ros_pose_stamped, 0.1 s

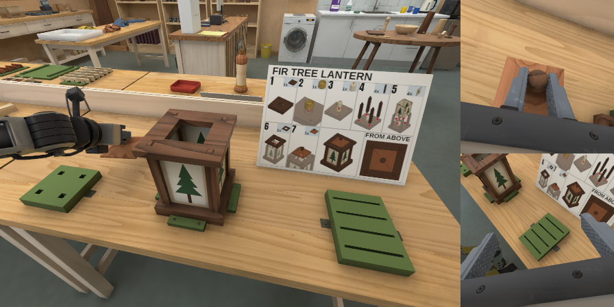R 329 -388 350, 51 64 -57, 78 -62 0, 110. L 561 359 121, 82 3 -58, 4 -100 0, 25. Base. Camera 125 9 439, 77 8 -64, 10 -100 0
right_pose: {position: {x: 0.3293, y: -0.3879, z: 0.3497}, orientation: {x: -0.798, y: -0.387, z: -0.417, w: 0.199}}
right_gripper: {position: 0.1100}
left_pose: {position: {x: 0.5608, y: 0.3587, z: 0.1207}, orientation: {x: -0.887, y: -0.019, z: -0.460, w: 0.009}}
left_gripper: {position: 0.0247}
base: {forward: 0.0000, left: 0.0000, turn_left: 0.000}

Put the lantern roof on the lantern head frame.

right_pose: {position: {x: 0.3292, y: -0.3880, z: 0.3497}, orientation: {x: -0.798, y: -0.387, z: -0.417, w: 0.199}}
left_pose: {position: {x: 0.5546, y: 0.3402, z: 0.1647}, orientation: {x: -0.888, y: -0.007, z: -0.460, w: 0.003}}
left_gripper: {position: 0.0000}
base: {forward: -0.0001, left: 0.0000, turn_left: 0.000}
